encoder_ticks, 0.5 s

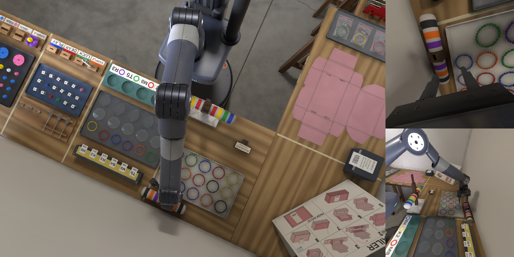R joints -20 65 51 -1 49 -77, 685 222 102, 24 7 -97, -96 -12 -25, 55. Torso joints 541. Base. Camera 441 212 1108, -6 -4 -100, -43 91 -1
1822,2792,2627,2032,2609,1175,55,541,0,0,2048

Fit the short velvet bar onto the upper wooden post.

1811,2867,2545,1938,2574,1315,55,541,0,0,2048
